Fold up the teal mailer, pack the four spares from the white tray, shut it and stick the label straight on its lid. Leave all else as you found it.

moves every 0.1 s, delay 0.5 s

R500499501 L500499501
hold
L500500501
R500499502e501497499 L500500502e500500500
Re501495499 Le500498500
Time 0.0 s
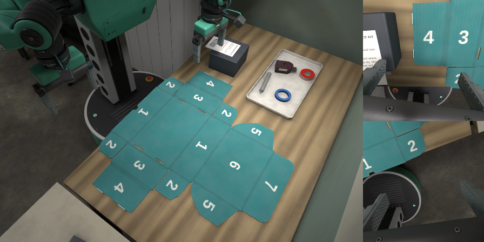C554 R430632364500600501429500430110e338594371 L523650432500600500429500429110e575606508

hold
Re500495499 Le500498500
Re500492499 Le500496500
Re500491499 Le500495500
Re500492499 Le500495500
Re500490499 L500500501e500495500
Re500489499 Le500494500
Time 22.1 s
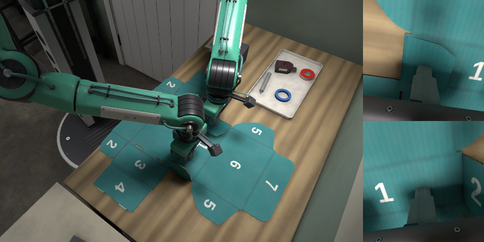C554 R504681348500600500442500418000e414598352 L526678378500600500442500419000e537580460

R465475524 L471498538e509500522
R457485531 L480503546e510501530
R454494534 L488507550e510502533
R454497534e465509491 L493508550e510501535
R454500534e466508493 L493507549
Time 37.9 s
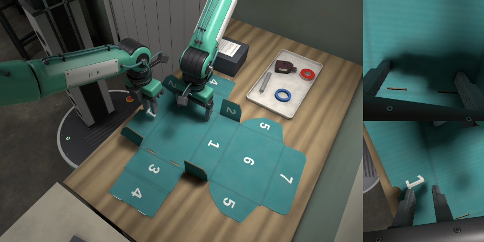C554 R474671386508600496581491442026e401586333 L510680392501600500418500558100e541571460

hold
hold
hold
R500502500
R500504500
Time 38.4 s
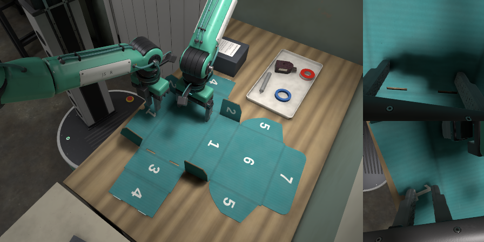C554 R475671390500600500582500442014e405587336 L510680392501600500418500558100e541571460

R499503500
hold
hold
hold
hold
hold
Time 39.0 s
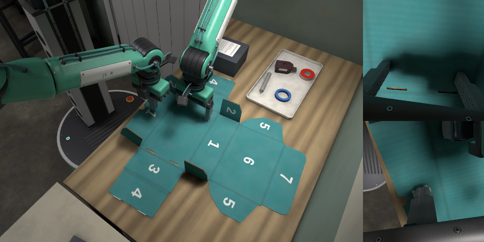C554 R476672390500600499582500442000e405587336 L510680392500600500418500558100e541571460

R499500499
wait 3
R498491501497499494500 L498496501
R496483502493498488500 L500487501500499501500
R492482505491498486500e491492491 L511485500500495500500
R488485508491498486518 L519490501500491500500
R486490510491498486500 L514501501500493500500
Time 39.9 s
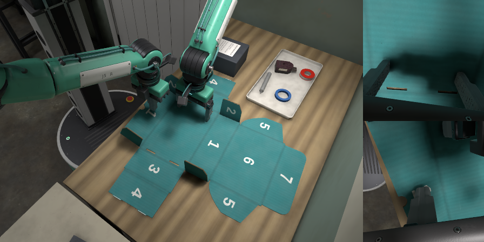C554 R475673389500600499582500442000e405587336 L510680392500600500418500558100e541571460

R485496510491498487527 L505510501
R485499510491498487500 L500515500
R485502509491497487509 L499514500
R489508507491497486500 L499508501
R496514503492498487500e494515507 L498507502500500501500
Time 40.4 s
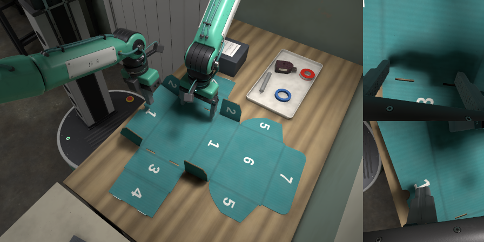C554 R473666391519597488581478446008e401585333 L514676391500600500415500552100e543568462

R505516497495499492500
R512515493
R515511492
R515506491501500501496
R514496491504500506500
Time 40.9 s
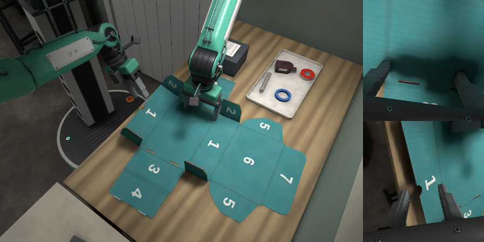C554 R465666396544586474574449456044e395592334 L516680392501600500413501550100e542571462

R512488493507500511494
R512488493508500514500
R511492494508500514495
R510495494508500514500
R510498495508500514496 L498507502
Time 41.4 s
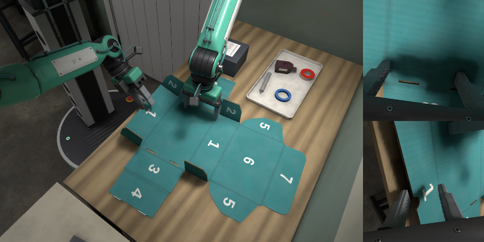C554 R471673393550582471571443459041e396594336 L516680392500600500413500550100e542571462

R510500494508500514500
R510502494508500514500e516490503
R510505493508500513500 Le498502496
R509506494507500512500
R506504496505500508500
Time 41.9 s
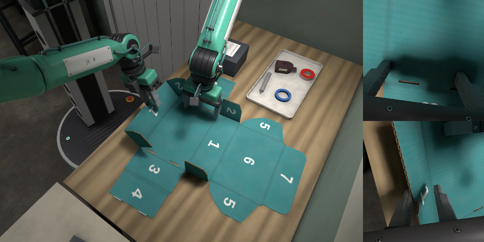C554 R476669389528595484582468453031e402585333 L516680391500600500413501550100e542571462

R502501499502500503497
R500500500
R500500500500500500473
hold
hold
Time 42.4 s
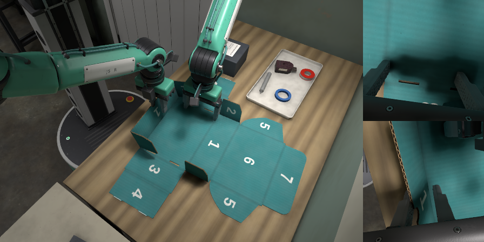C554 R481671387503600498587496450028e410581336 L516680391500600500413501550100e542570462

hold
hold
R498502501
R498505501
hold
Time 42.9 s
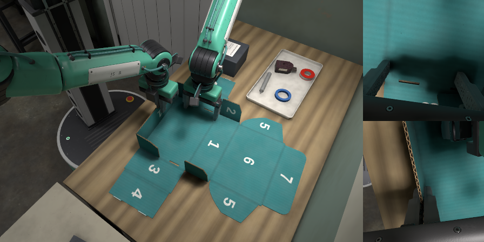C554 R482671386501600500587499450003e411582336 L516680391500600500413500550100e542570462

hold
L508498495499500501500
L519491488498500502500
L529490481497500502500
L531492480497500502500
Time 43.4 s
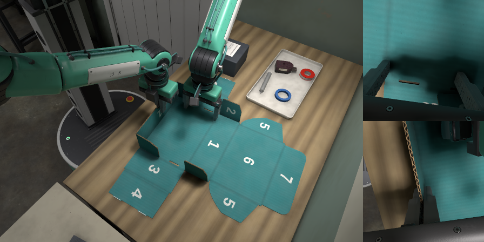C554 R482671386501600499587498450002e411582336 L516680391500600500413500550100e542570462

L534495482496500502500
L534497488496500502500e499502500
L530500506497500502500e504499510
L521501520497500501500
L507498521
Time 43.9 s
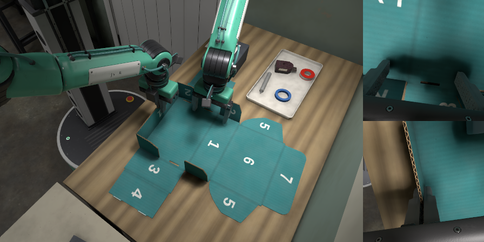C554 R482671386501600500587499450002e411582336 L525678386498600497413500550100e542570462

R498505501 L494492513
L490488507
L490485505
L490482506
L486480508
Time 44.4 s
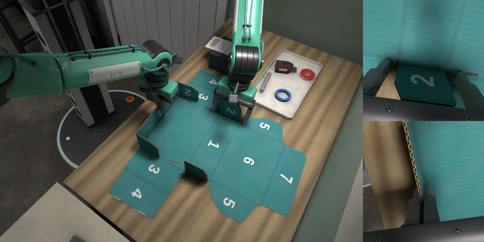C554 R482671386501600499587499450002e411582336 L540677387495599491413500550100e544569467

L483481510
L480483512
L477486513
L475490514e502494504
L473496516e501497503
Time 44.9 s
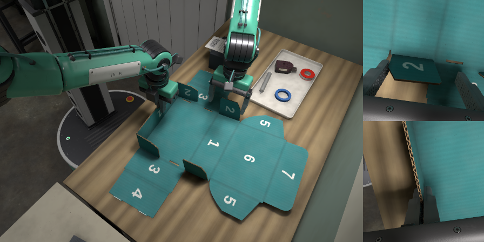C554 R482671386500600500587499451002e411582336 L536669391496599490413501549101e547565473

L472500517502501503482e501499504
L472505517
L473510517503500503475
L479516513
L487517508
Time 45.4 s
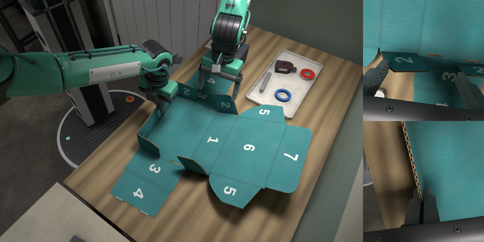C554 R482671387500600500587500452002e411582336 L527660396498599489413503549102e550559479

L493516505
hold
hold
hold
L498511503503499504487
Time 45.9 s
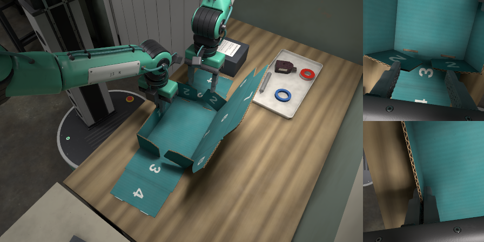C554 R482671387500600500587500451002e411582337 L516660402497599489413503549068e550559481

L494510505504498505483
L494510505505499507500
L496507503504500507497
L497507502504500507500
L497507502504500506500
L498507502503500504500
